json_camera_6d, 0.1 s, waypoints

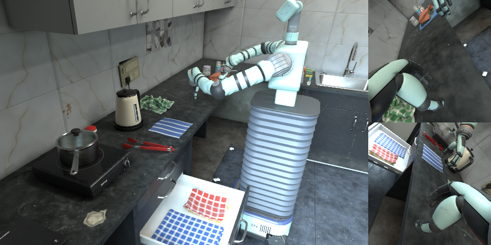R 273 -257 1952, -2 89 45, -78 26 -56, 39, tips 13 14 104, 18 66 105, 3 65 105. L 75 -175 1780, -2 90 45, -3 44 -89, 40, tips 13 -13 104, 18 -65 105, 3 -66 105. Base. Camera 1597, 2 -89 -45
{"right": {"position": [0.273, -0.257, 1.952], "rotation": [0.621, 0.360, -0.696, -0.783, 0.263, -0.563], "gripper": 0.039, "thumb": [0.013, 0.014, 0.104], "index": [0.018, 0.066, 0.105], "middle": [0.003, 0.065, 0.105]}, "left": {"position": [0.075, -0.175, 1.780], "rotation": [0.999, 0.031, -0.019, -0.031, 0.445, -0.895], "gripper": 0.040, "thumb": [0.013, -0.013, 0.104], "index": [0.018, -0.065, 0.105], "middle": [0.003, -0.066, 0.105]}, "base": [0.000, 0.000, 0.000]}

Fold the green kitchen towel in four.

{"right": {"position": [0.273, -0.257, 1.952], "rotation": [0.622, 0.362, -0.694, -0.783, 0.262, -0.565], "gripper": 0.040, "thumb": [0.013, 0.014, 0.104], "index": [0.018, 0.065, 0.105], "middle": [0.004, 0.065, 0.105]}, "left": {"position": [0.075, -0.176, 1.779], "rotation": [0.999, 0.035, -0.030, -0.043, 0.446, -0.894], "gripper": 0.040, "thumb": [0.013, -0.014, 0.104], "index": [0.018, -0.065, 0.105], "middle": [0.003, -0.065, 0.105]}, "base": [0.075, -0.004, 0.000]}
